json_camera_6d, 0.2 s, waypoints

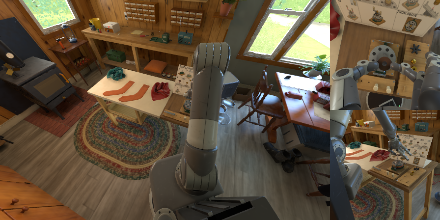R 247 -100 1025, 10 26 96, 97 18 -15, 27, tips 0 -27 158, 30 110 168, 0 23 160, -30 110 168. Base. Camera 895, 0 -61 -79
{"arm": {"position": [0.247, -0.100, 1.025], "rotation": [0.215, -0.948, 0.236, 0.972, 0.183, -0.151], "gripper": 0.027, "thumb": [0.000, -0.027, 0.158], "index": [0.030, 0.110, 0.168], "middle": [0.000, 0.023, 0.160], "ring": [-0.030, 0.110, 0.168]}, "base": [0.000, 0.000, 0.000]}

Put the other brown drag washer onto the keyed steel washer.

{"arm": {"position": [0.243, -0.102, 1.040], "rotation": [0.179, -0.956, 0.234, 0.981, 0.155, -0.116], "gripper": 0.012, "thumb": [0.000, -0.025, 0.157], "index": [0.030, 0.110, 0.168], "middle": [0.000, 0.020, 0.159], "ring": [-0.030, 0.109, 0.169]}, "base": [0.000, 0.000, 0.001]}
